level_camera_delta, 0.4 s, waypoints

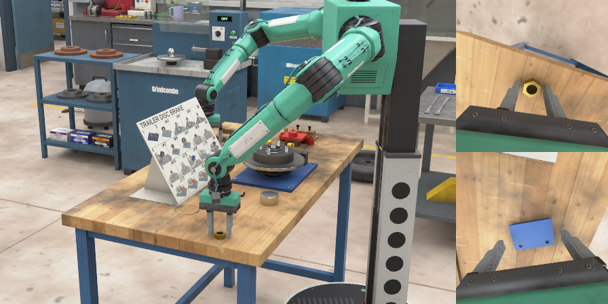R -88 768 2521, -1 100 -1, -100 -1 10, 104. L -21 791 1715, 0 100 1, -96 0 29, 43. Base. Camera 806, 0 30 95, 100 0 0

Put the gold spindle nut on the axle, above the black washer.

L500500500499500500476 B500500500
